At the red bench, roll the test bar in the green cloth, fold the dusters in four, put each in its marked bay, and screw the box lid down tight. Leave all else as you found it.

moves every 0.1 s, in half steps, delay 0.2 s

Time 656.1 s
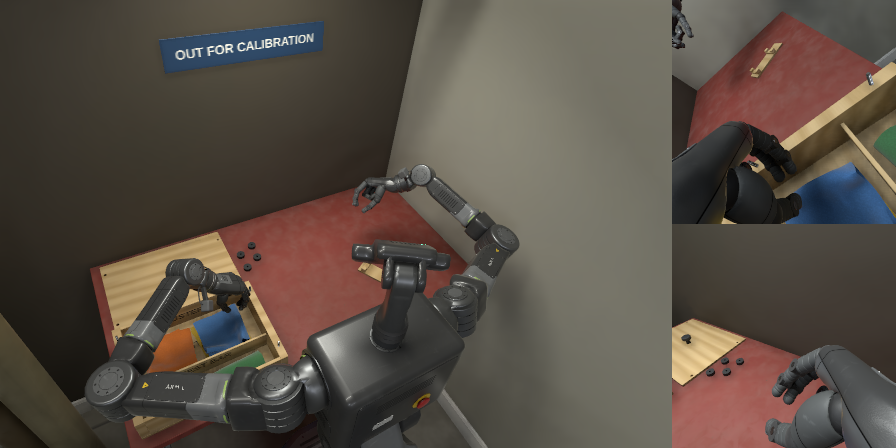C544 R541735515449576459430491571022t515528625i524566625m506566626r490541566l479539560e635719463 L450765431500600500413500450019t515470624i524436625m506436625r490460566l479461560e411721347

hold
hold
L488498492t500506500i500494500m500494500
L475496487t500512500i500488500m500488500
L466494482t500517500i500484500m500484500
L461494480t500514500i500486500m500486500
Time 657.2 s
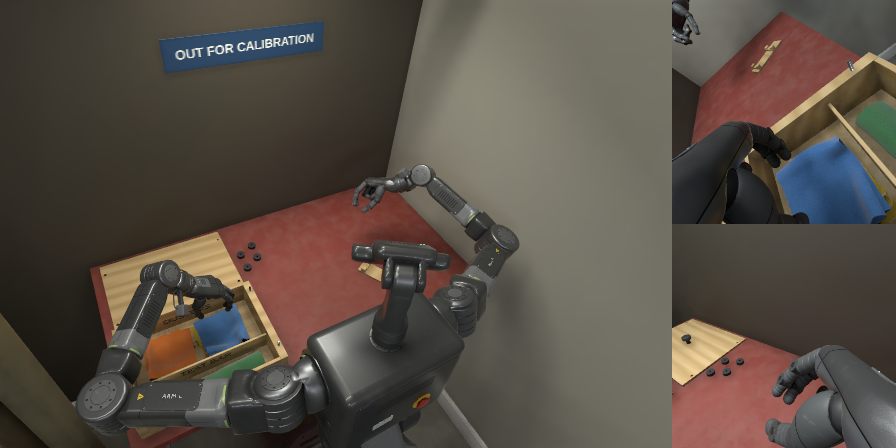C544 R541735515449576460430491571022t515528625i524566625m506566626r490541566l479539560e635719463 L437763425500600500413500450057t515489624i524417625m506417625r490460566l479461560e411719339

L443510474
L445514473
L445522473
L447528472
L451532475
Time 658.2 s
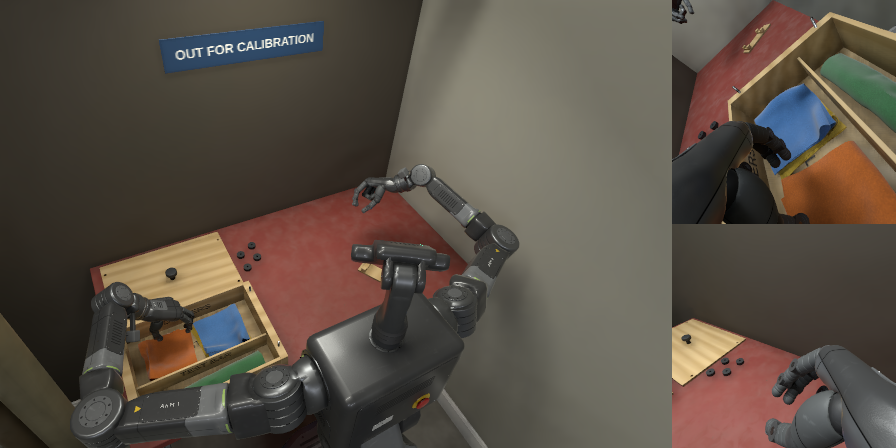C544 R541735515449576460430491571022t515528625i524566625m506566626r490541566l479539560e635719463 L410775413500600500413500450058t515490624i524417625m506417625r490460566l479461560e411720331

L494526496
L497522499
L500518500
hold
hold
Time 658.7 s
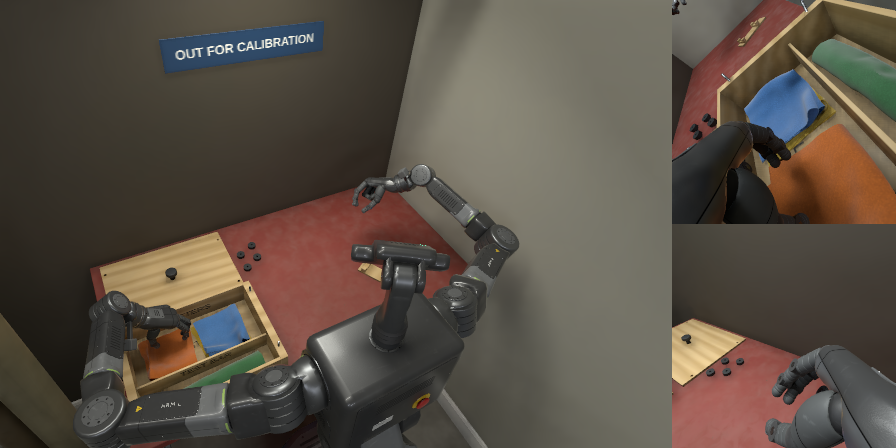C544 R541735515449576460430491571022t515528625i524566625m506566626r490541566l479539560e635719463 L408782412500600500413500450058t515490624i524417625m506417625r490460566l479461560e411722332

L501498497
hold
hold
L499506498
L501514497498500501500
L502516499
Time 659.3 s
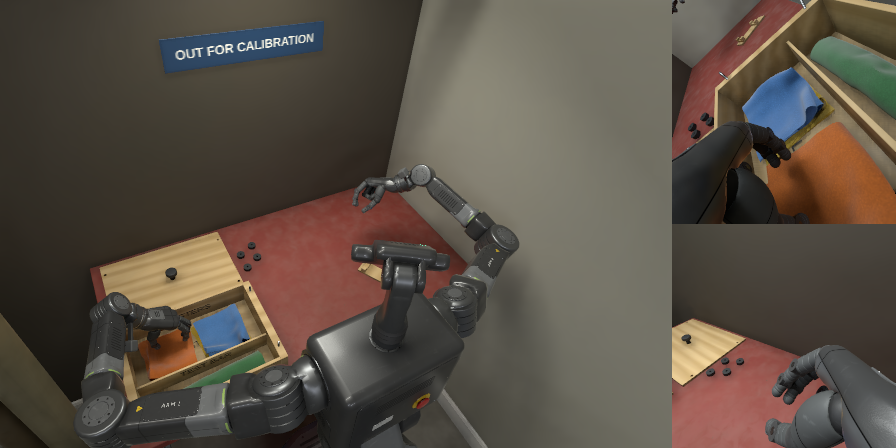C544 R541735515449576460430491571022t515528625i524566625m506566626r490541566l479539560e635719463 L408783412500600500413500450058t515490624i524417625m506417625r490460566l479461560e412723332

L502514499
L500510500
L502506499
hold
hold
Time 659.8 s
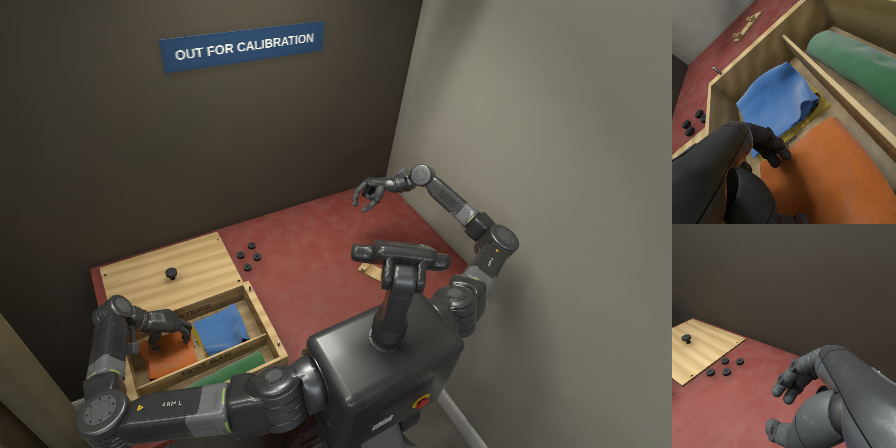C544 R541735515449576460430491571022t515528625i524566625m506566626r490541566l479539560e635719463 L408787412500600499413499450058t515490624i524417625m506417625r490460566l479461560e412724333

L499498498
hold
hold
L502500499
L502502499
L502504499
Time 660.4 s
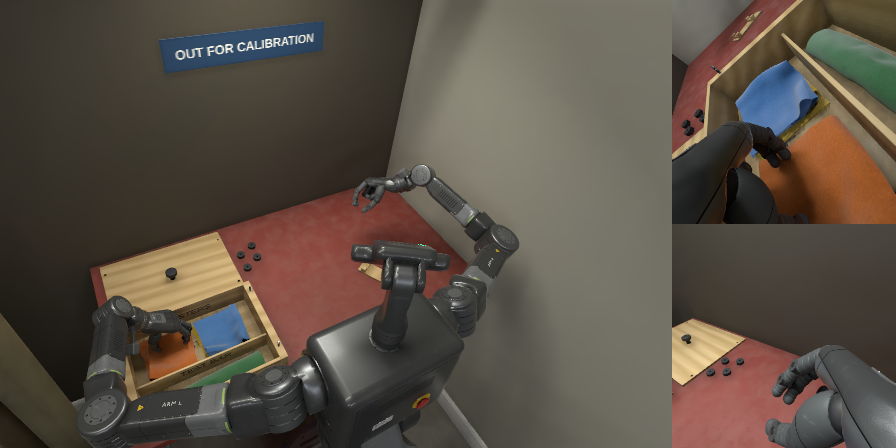C544 R541735515449576460430491571022t515528625i524566625m506566626r490541566l479539560e635719463 L408787412500600499413499450058t515490624i524417625m506417625r490460566l479461560e412724333

L501504497
L501506497
L499506498
hold
hold
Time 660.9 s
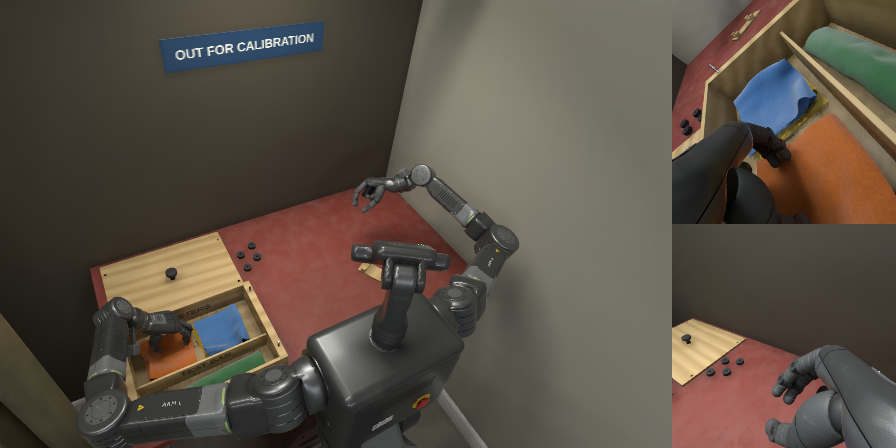C544 R541735515449576460430491571022t515528625i524566625m506566626r490541566l479539560e635719463 L408789412500600499413499450058t515490624i524417625m506417625r490460566l479461560e412725333

L502500499
Li499500501m500500501
hold
hold
L499502498
L499504498
hold
hold
L499506498
Li500500499
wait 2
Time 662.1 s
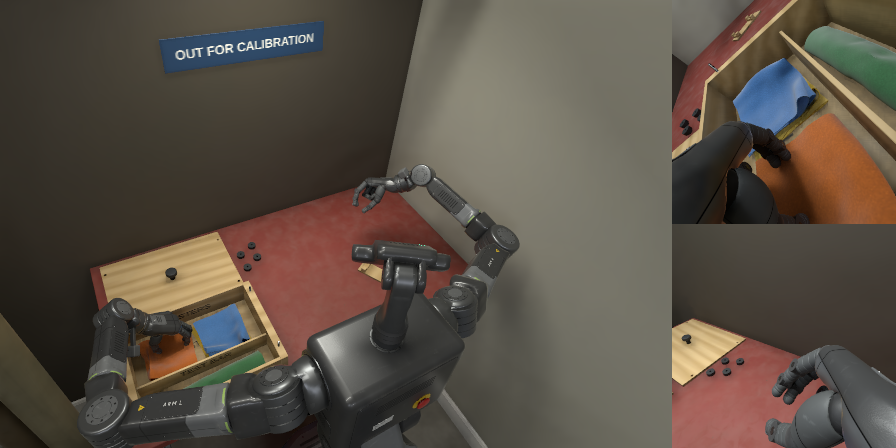C544 R541735515449576460430491571022t515528625i524566625m506566626r490541566l479539560e635719463 L408789412500600500413500450058t515490624i523417625m506417625r490460566l479461560e412725333

hold
L499504498500500500500
L499504498501500497500m499499500
L499506498
Li500500501
hold
Lm500499501
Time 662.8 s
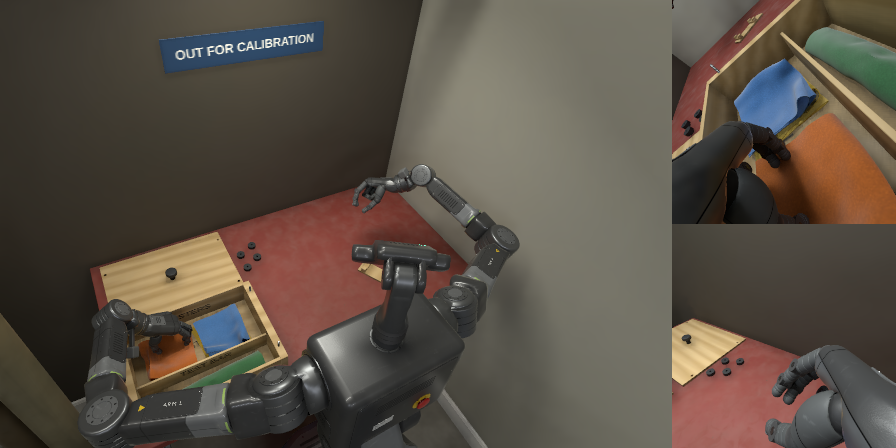C544 R541735515449576460430491571022t515528625i524566625m506566626r490541566l479539560e635719463 L408789412502600501413502450058t515490624i524417625m506417625r490460566l479461560e412726333

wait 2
Lt500496500i500503500m500503500
L499504498500500500500t500495500i500504500m500505500
Lt500495500i500504500
L499506498500500500500t500495500i500504500m500505500
Li500505500m500505500
Lt500495500m500505500
Li500505500m500505500
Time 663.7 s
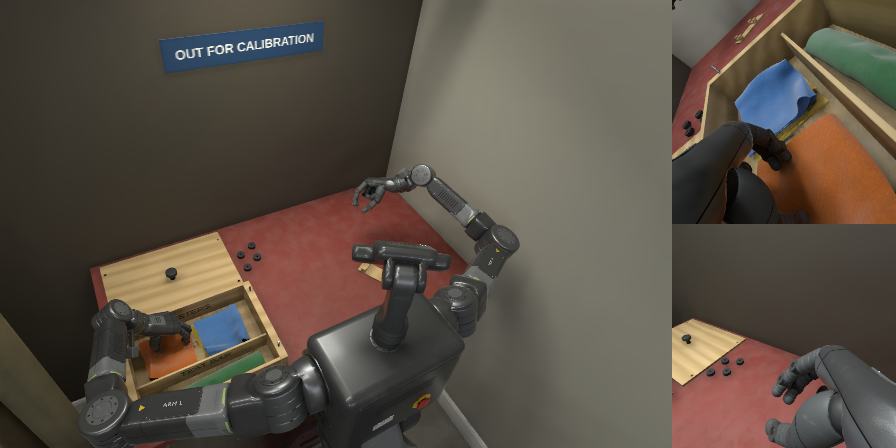C544 R541735515449576460430491571022t515528625i524566625m506566626r490541566l479539560e635719463 L408789412502600501413503450052t515487624i524419626m506421625r490460566l479461560e412726333

L499504498t500495500i500506500m500505500
Lt500495500m500505500
L499506498t500495500i500506500m500505500
Lt500495500i500507499m500505500
Lt500495500m500505500
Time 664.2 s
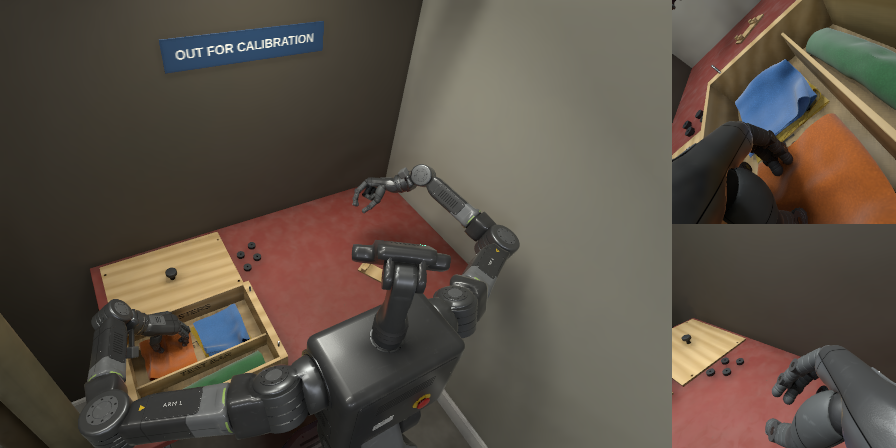C544 R541735515449576460430491571022t515528625i524566625m506566626r490541566l479539560e635719463 L408789412502600501413502450043t515484625i524423626m506429625r490460566l479461560e412726333

Lt500494500i499507500m500505500
Lt500494500i499506500m500505500
L501504497t500493500i500506500m500505500
Lt500493499i500508499m500505500
Lt501492499i500507499m500505500
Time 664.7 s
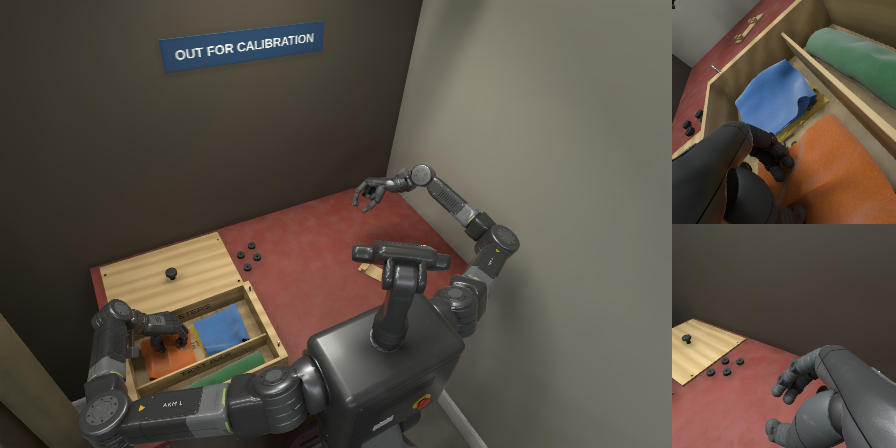C544 R541735515449576460430491571022t515528625i524566625m506566626r490541566l479539560e635719463 L408789412502600501413502450034t515481625i524428626m506437625r490460566l479461560e412726333

L499506498t501493500i500507500m500505500
Li499506500m500505500
Lt500495500i499507500m500506500
L498506496t500493499i499502499m500506499
Lt500493499m500506499
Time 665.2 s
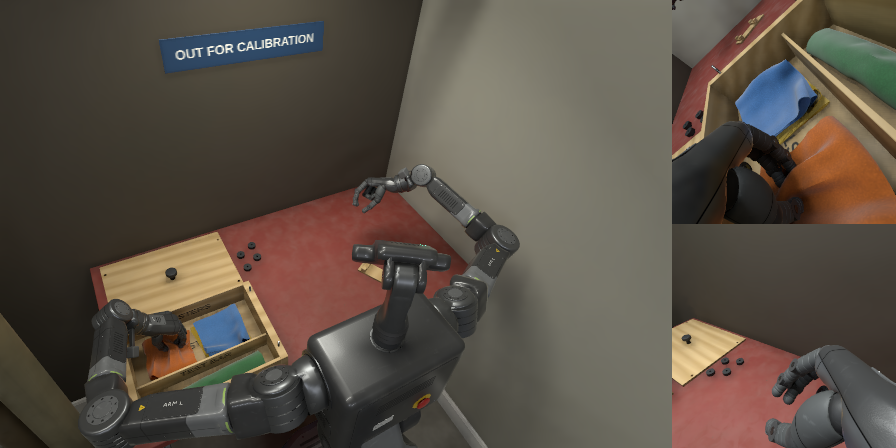C544 R541735515449576460430491571022t515528625i524566625m506566626r490541566l479539560e635719463 L409789412502600501413503450019t515474625i524435626m506444626r490460566l479461560e412726333

Lt500494499m500506499
Lt500495500m500506500
Lt500495500m500501499
Lt500494500
Lt500493499
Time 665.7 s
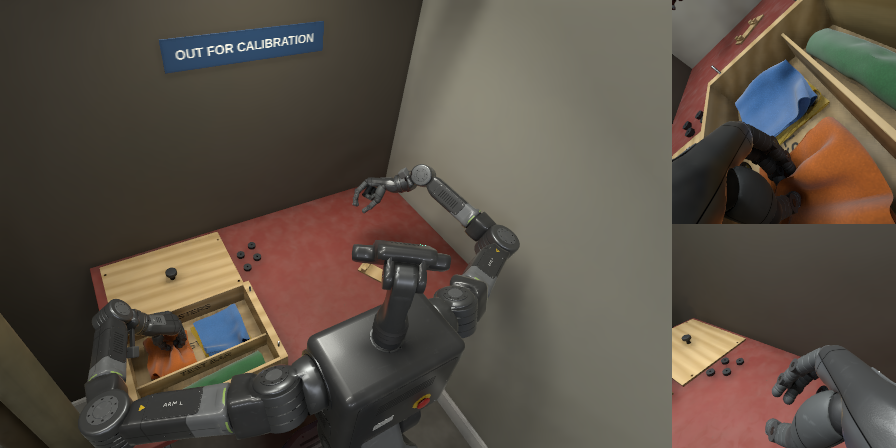C544 R541735515449576460430491571022t515528625i524566625m506566626r490541566l479539560e635719463 L409789412502600501413503450010t515468625i523436625m507449627r490460566l479461560e412726333

Lt500496499
Lt501491497i500503499m499506497r500500499l500500499
Lt501486495i499506498m499509496r500500498l500500498
Lt501491497i500503499m499504498
L498504496t500508500i500491501m500488501l501500500
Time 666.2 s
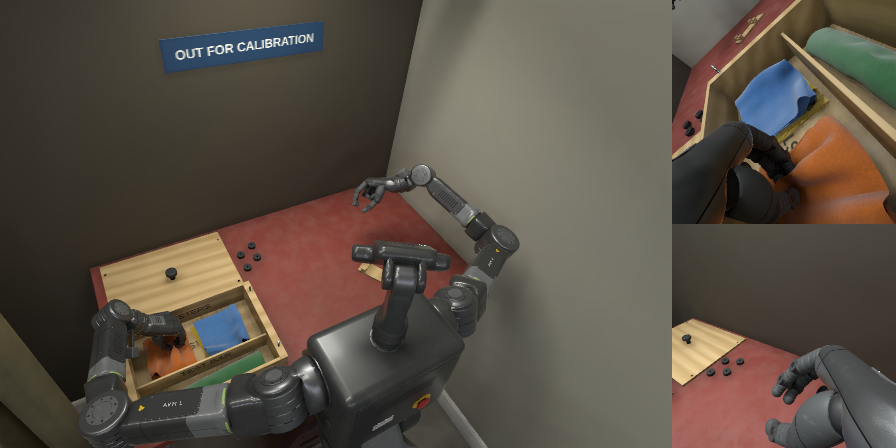C544 R541735515449576460430491571022t515528625i524566625m506566626r490541566l479539560e635719463 L408789412502600501413502450006t515463624i523437625m506447626r490460565l479461559e412726333

Lt500524501i501479502m500478501r500500501l500500501
Lt500528501i500478501m500475501r500500502l500500502
Lt500527500i500479500m500474499
Lt501520498i500484499m500478498
Lt501515498i501489499m500483498
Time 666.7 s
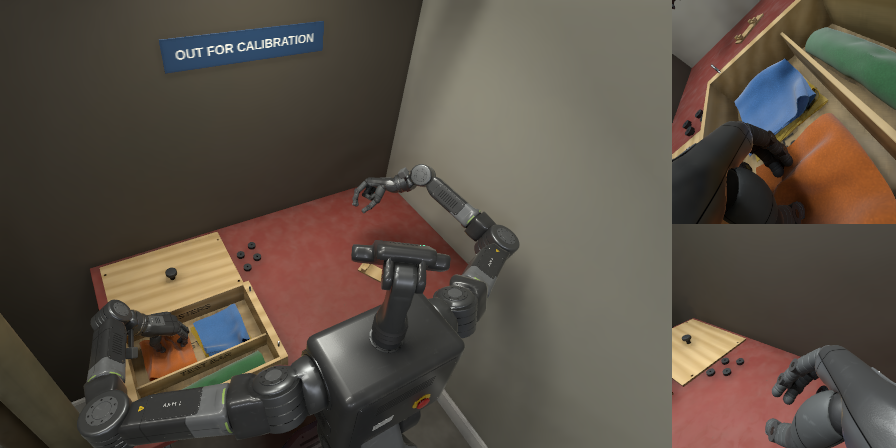C544 R541735515449576460430491571022t515528625i524566625m506566626r490541566l479539560e635719463 L408789411502600501413502450043t515483625i523422625m506426625r490460566l479461559e412726333

Lm500489499
L498504496t500503501i500500501m500497501
Lt500490501i500507501m500507501r500499498l500500498
L496504495t501482501i499512501m500513501r500500497l501500497
Lt501480499i499512500m500513500r500500497
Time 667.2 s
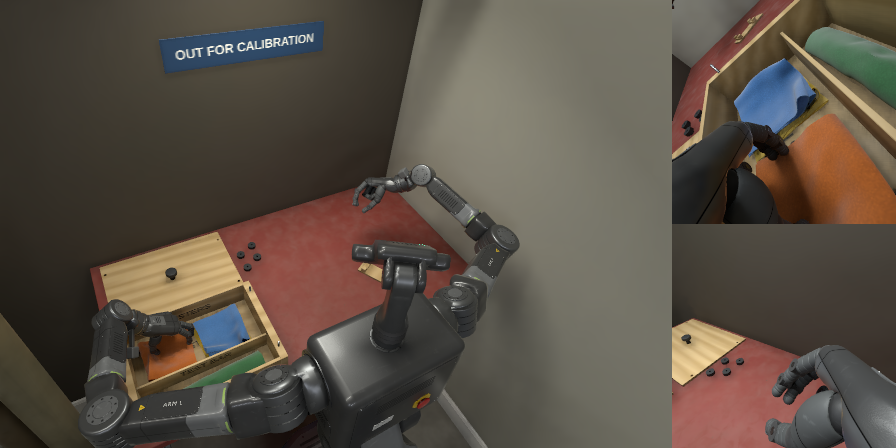C544 R541735515449576460430491571022t515528625i524566625m506566626r490541566l479539560e635719463 L408790412502600501413502450072t515495624i524410625m506406624r490460566l479461560e412726333

L497506497t501483499i499510500m500509500r500500497l501499497
L497506497t501489498i500510499m500508499r500500497
Lt500496500m500506500r500500497l500500498
L496504495t500501500r500500497l500500498
L495504493i500506500l500500498
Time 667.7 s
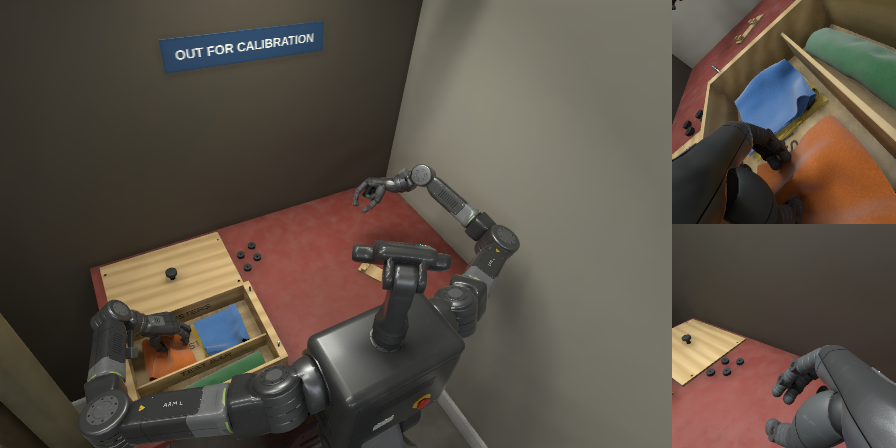C544 R541735515449576460430491571022t515528625i524566625m506566626r490541566l479539560e635719463 L408789412502600501413503450038t516474623i523420625m506422624r490460561l479460555e412726333

L493506494t499503500r500499499l500499499
Lt499503501l500499500
L496506495t499503501r500499501l500500502
L495506493t500503501i500503500r500500502
L493506494i500503500r500500503l500501503
L493506494m500500501
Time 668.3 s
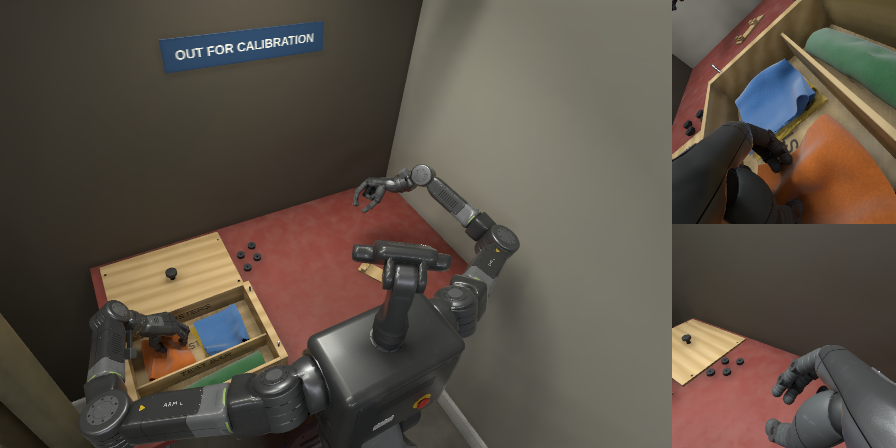C544 R541735515449576460430491571022t515528625i524566625m506566626r490541566l479539560e635719463 L407789411503600501413503450038t515476624i524423625m506424624r490459559l479460554e412726333

L493506494r500500502
Lt500503501r500500502l501500501
Ll501500501
L496506495
Ll500500501
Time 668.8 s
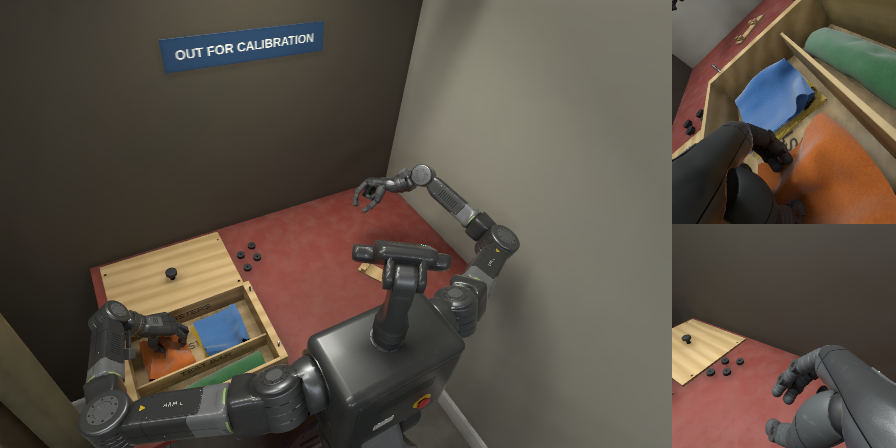C544 R541735515449576460430491571022t515528625i524566625m506566626r490541566l479539560e635719463 L407789411503600502413503450039t515477624i524423625m506423625r491459564l479461557e412726333

Lt500502500r500500501
Lm500502500
hold
hold
L496504495m500501500
hold
Li500503500
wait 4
L499500498500500500500
L498500496
hold
L498498496i500502500
L499494498
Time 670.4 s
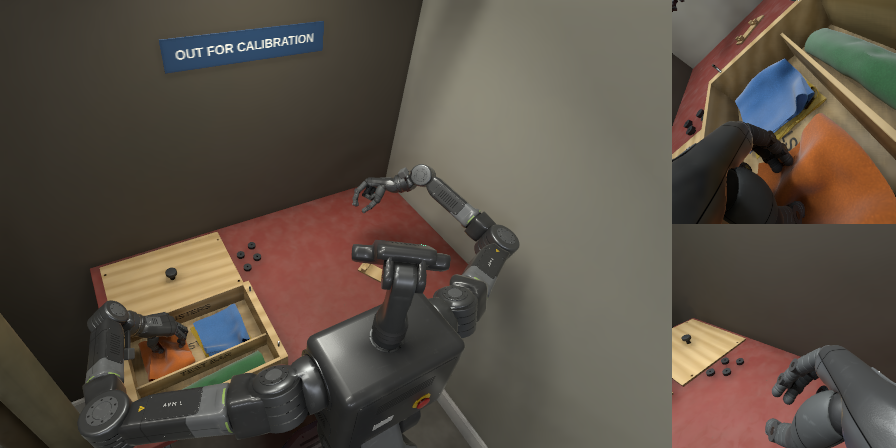C544 R541735515449576460430491571022t515528625i524566625m506566626r490541566l479539560e635719463 L407789411503600502413503450039t515478624i524425626m506424625r491459565l479461558e412726333

L499490498m500501500
L500482500
L502476499t500506500i500495500m500497500r500501502l500500501
L502468499499496503500t500512500i500489500m500491500
L504462498499494503500
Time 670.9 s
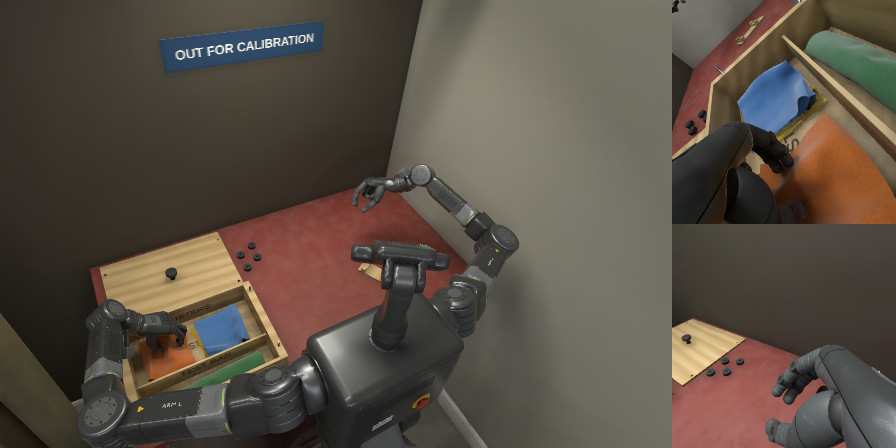C544 R541735515449576460430491571022t515528625i524566625m506566626r490541566l479539560e635719463 L406787411503600501413503450038t515479624i524426626m506425625r491459565l479461558e412725332

L504458500499492503500
L504460500498492501500
L505462502498492501500
L505462502498492501500
L505464502501490502500
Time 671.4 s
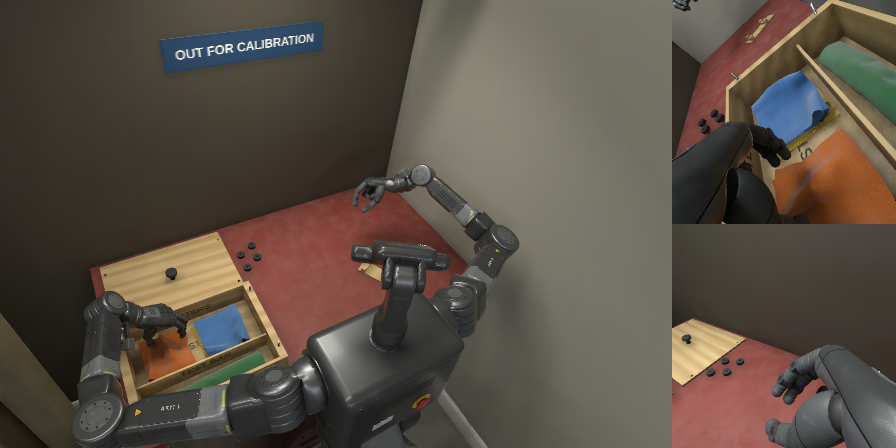C544 R541735515449576460430491571022t515528625i524566625m506566626r490541566l479539560e635719463 L407778411501600500416501445060t515491624i524416626m506416625r491460566l479461559e412722330

L505466502501484502500
L503470503500478500500
L503472503500474500500
L506474504500472500500
L504474505500470500500
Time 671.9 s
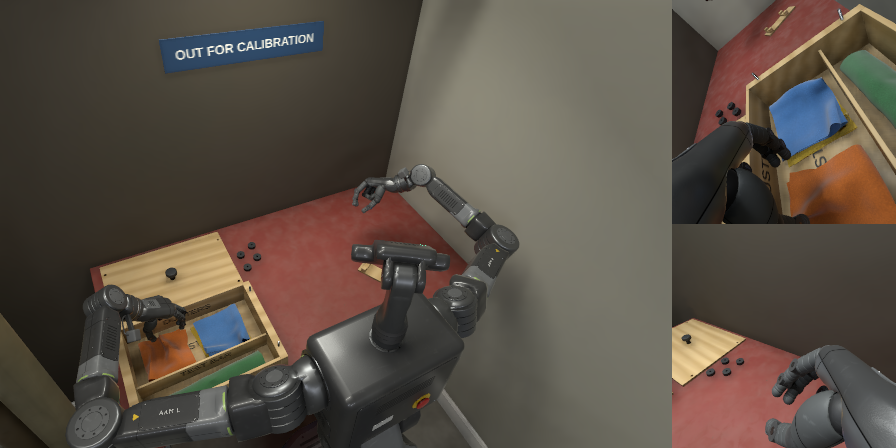C544 R541735515449576460430491571022t515528625i524566625m506566626r490541566l479539560e635719463 L408769412500600500425500434060t515491624i524416626m506416625r491460566l479461559e412719327

L504476505500470500500
L504478505500470500500
L505480507500472500500
L505480507502472499500
L505480507502472499500
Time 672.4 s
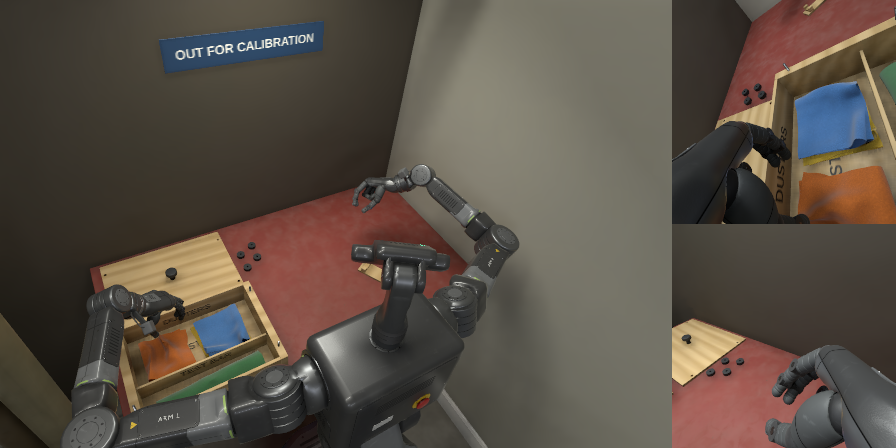C544 R541735515449576460430491571022t515528625i524566625m506566626r490541566l479539560e635719463 L409764413500600499445499416060t515491624i524416626m506416625r491460566l479461559e412716321

L505482507501472502500
L505484507501470502500
L505484507500472500500
L503490503500484500500
hold
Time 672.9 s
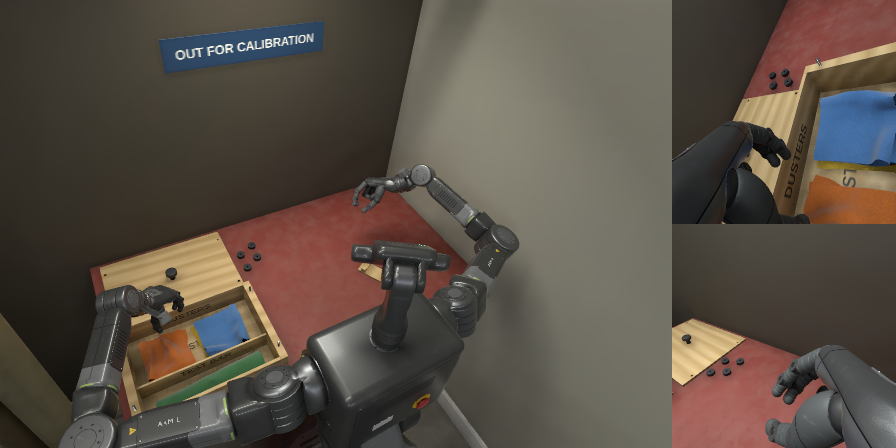C544 R541735515449576460430491571022t515528625i524566625m506566626r490541566l479539560e635719463 L410759415500600500469500405060t515491624i524416626m506416625r491460566l479461559e413714318

hold
L500498500
hold
L499498507500498500500
L495498519500494500500
L492498532500492500500
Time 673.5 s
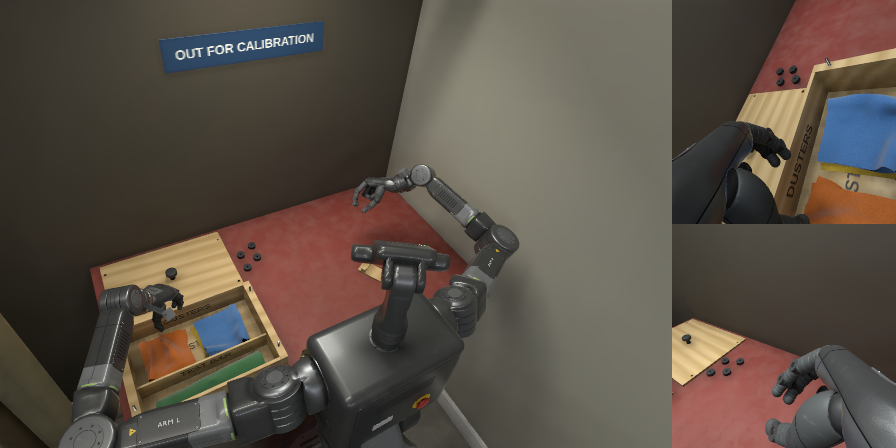C544 R541735515449576460430491571022t515528625i524566625m506566626r490541566l479539560e635719463 L410758416500600500473500404060t515491624i524416626m506416625r491460566l479461559e413714317

L490498539500490500500e492500532
L487498542500488500500e491502541
L485496547500488500500
L483498553500486500500
L483500557503486501500
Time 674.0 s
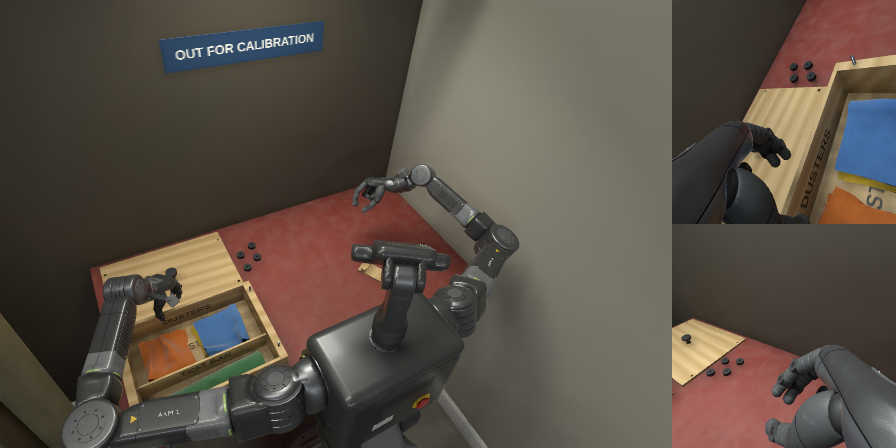C544 R541735515449576460430491571022t515528625i524566625m506566626r490541566l479539560e635719463 L407758425500600499481499402060t515491624i524416626m506416625r491460566l479461559e412715325

L482502560503484501500
L480504565500484500500
L477508568500484500500
L476512573501486502500
L473514576501486502500
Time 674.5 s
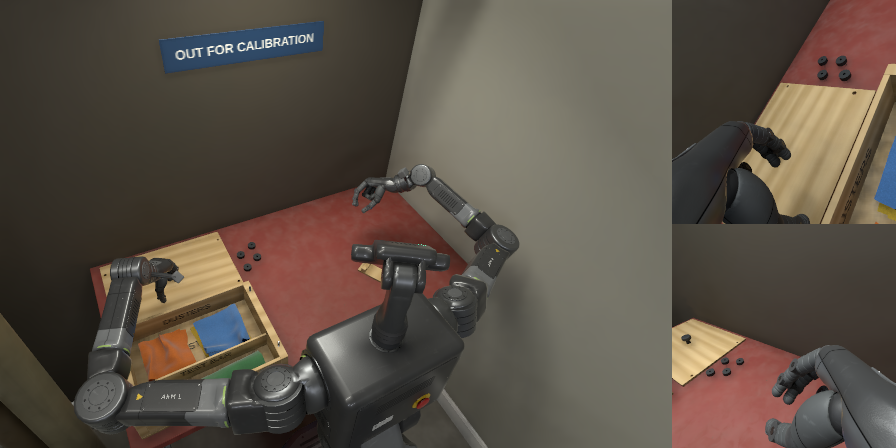C544 R541735515449576460430491571022t515528625i524566625m506566626r490541566l479539560e635719463 L402759441501600499495499400060t515491624i524416626m506416625r491460566l479461559e410718339

L473516576501488502500e512504580
L474522572501488502500e515502576
L474524567501488502500
L477526559501488502500
L480526552503490501500
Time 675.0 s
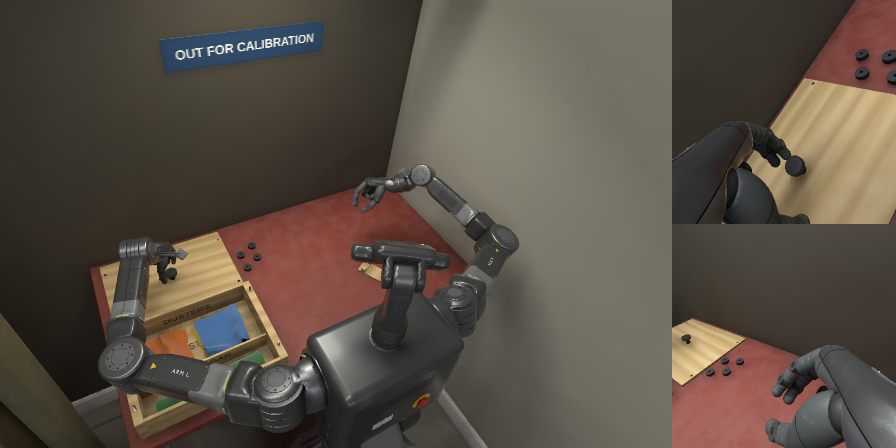C544 R541736515449576460430491571022t515528625i524566625m506566626r490541566l479539560e635719463 L395765461501600499506499400060t515491624i524416626m506416625r491460566l479461559e413720360

L485528541503492501500
L488528529
L493526518
L494524511
L497522508
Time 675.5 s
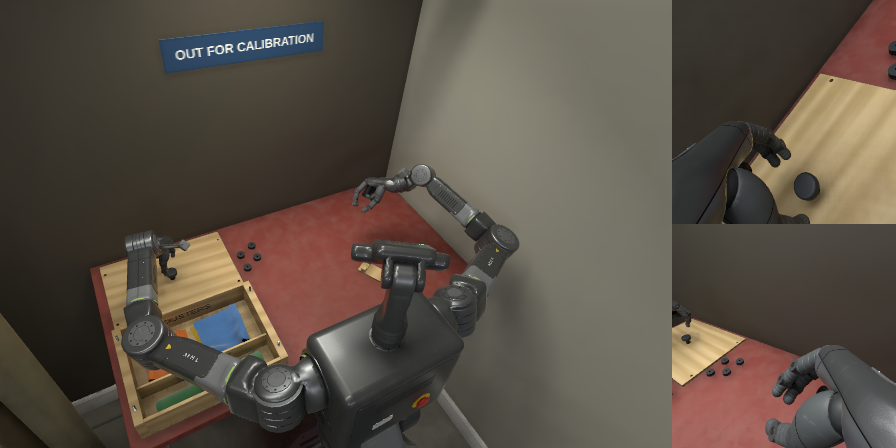C544 R541735515449576460430491571022t515528625i524566625m506566626r490541566l479539560e636719463 L391772473501600500513500401060t515491624i524416626m506416625r491460566l479461559e418723375

L498518505
L499514503
hold
hold
hold
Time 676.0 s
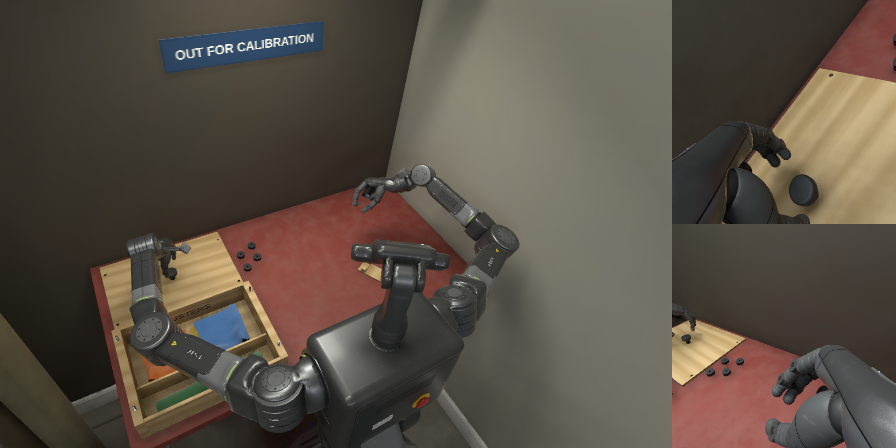C544 R541735515449576460430491571022t515528625i524566625m506566626r490541566l479539560e636719463 L391777475500600500513500401060t515491624i524416626m506416625r491460566l479461559e421725379

L501504497t500496500i500502500m500503500
L501510497i500501500m500501500
L499514498t500491500i499503500m500504500r499499498l500500499
L499516498t500499500i499500500m500501500r499500500l500500501
L500518500t500494500i500504500m500504500r500500499l501500500
L501520497t500502500i500502500m500501500r500500501l500500501
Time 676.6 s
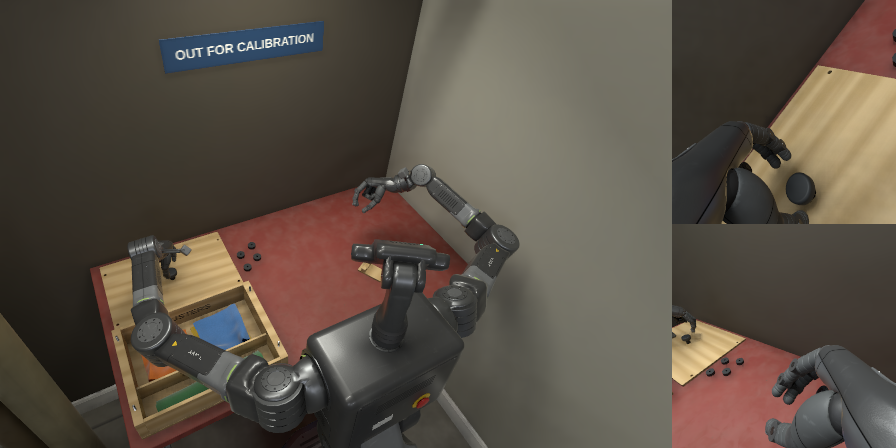C544 R541735515449576460430491571022t515528625i524566625m506566626r490541566l479539560e636719463 L390779475500600500513500401053t515486624i524417626m506418625r490460566l479461559e421726379

L501520497t500502500
L499520498m500499500
L499514498
L499512498
hold
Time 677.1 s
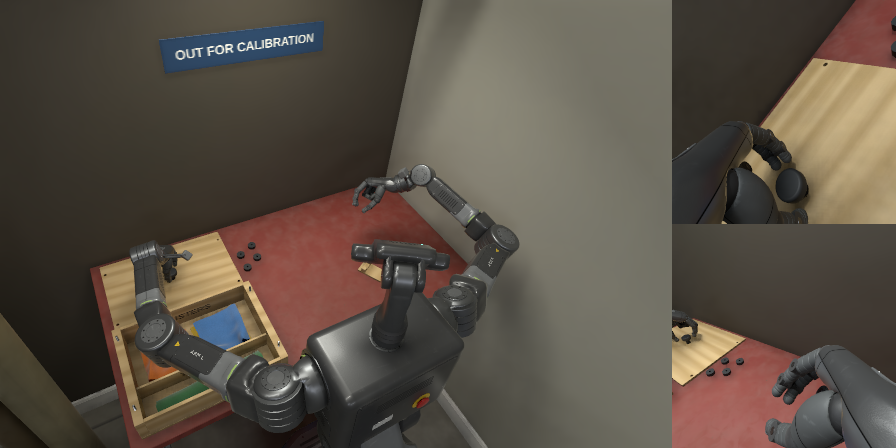C544 R541735515449576460430491571022t515528625i524566625m506566626r490541566l479539560e636719463 L391785475500600500513500401051t515486624i523420626m506420625r490460566l478461560e423729380

hold
hold
Lt500497500i500503500m500503500
Lt500495500i500505500m500505500
Lt500495500i500505500m500505500
Lt500496500i500505500m500505500
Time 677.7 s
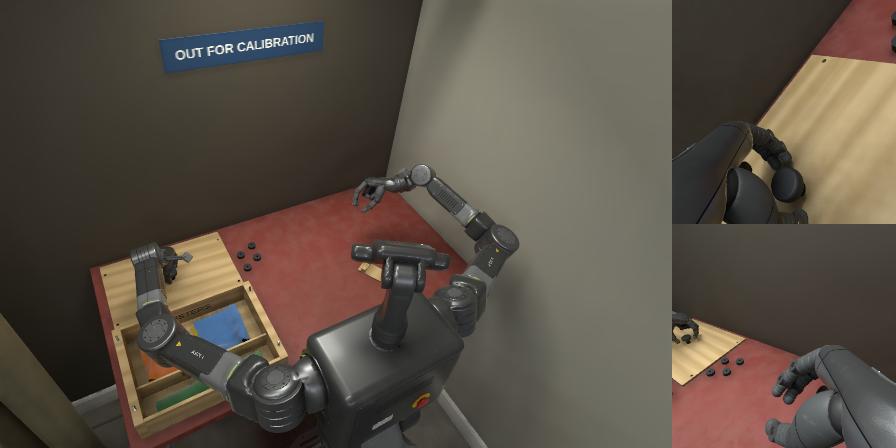C544 R541735515449576459430491571022t515528625i524566625m506566626r490541566l479539560e636719463 L390787475500600500513500401050t515486624i523420626m506420625r490460566l478461560e423730381

Lt500496500i500506500m500505500
Lt500496500i500506500m500505500
Lt500496500i500506500m500505500
Lt500496500i500506500m500505500
Lt500496500i500501500m500505500
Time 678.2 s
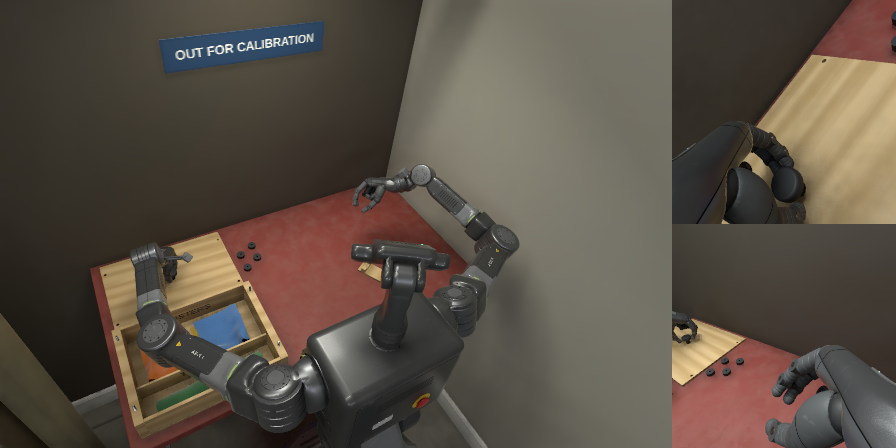C544 R541735515449576459430491571022t515528625i524566625m506566626r490541566l479539560e636719463 L390787475500600500513500401035t515479624i523429626m506429625r490460566l478461560e423730380

Lt500494499i500505499m500503499r500500499
Lt501480494i499511496m500508496r500500497l501500498
Lt503468488i498518494m499514493
Lt504465487i497519494m499516493r500500497l501500497
Lt504467487i497520494m499516494r500500497
Lt503475489i497520493m500512495r500500497l501500498
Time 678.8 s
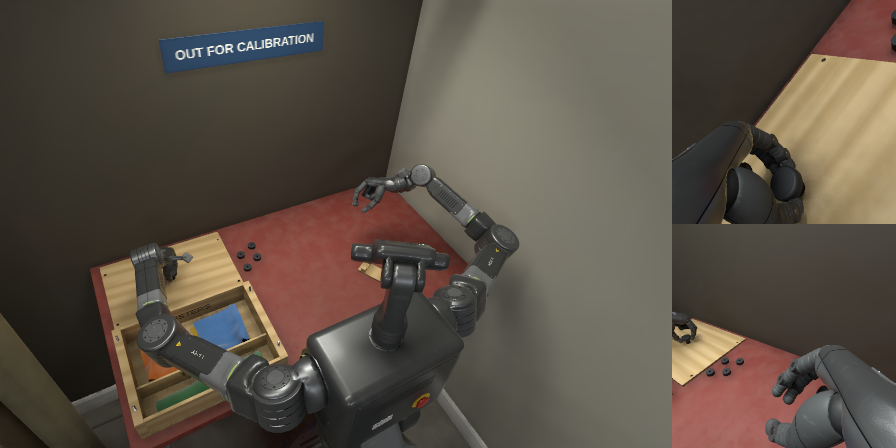C544 R541735515449576459430491571022t515528625i524566625m506566626r490541566l479539560e636719463 L390788475500600500513500401025t515473624i524433625m506434624r490460564l479461558e423730380

Lt503476490i497520493m500511496r500500497l501500498
Lr500500497l500500498
hold
Lr500499497l500500498
hold
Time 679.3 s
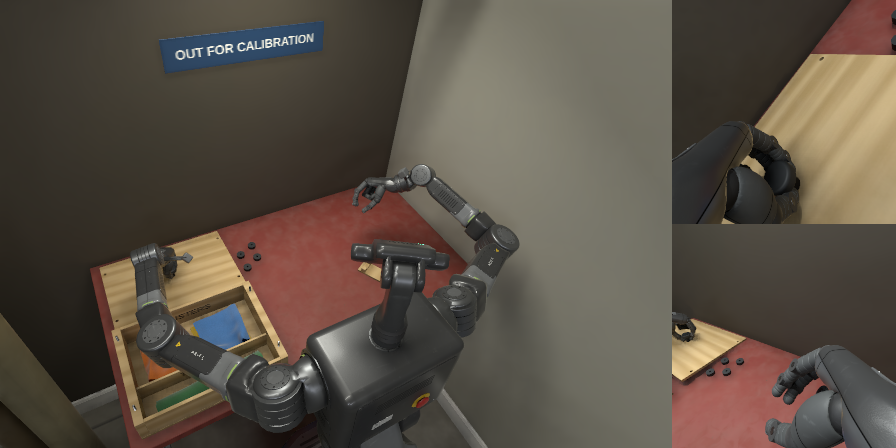C544 R541735515449576460430491571022t515528625i524566625m506566626r490541566l479539560e636719463 L390787475500600500513500401010t515465622i523437624m505441622r490460560l479460554e423730380

hold
Li498519493r500499499l500499498
hold
L502492495
L502490495t502475489m500508497r499499499l500499499
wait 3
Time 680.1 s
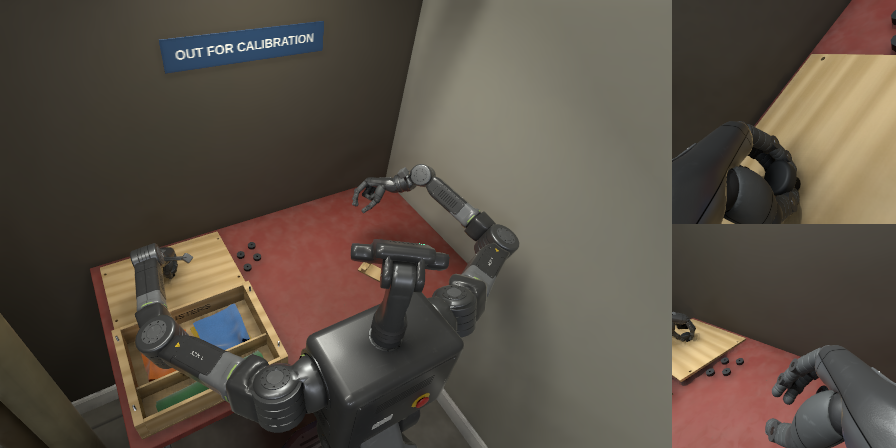C544 R541735515449576459430491571022t515528625i524566625m506566626r490541566l479539560e636719463 L390787475500600500513500401010t516465622i524438624m506442622r490458557l478459551e423730380

L501488497500500500500
L503482497501500502500
L503476497503500501500
L502472495504500500500
L502470495505500502500
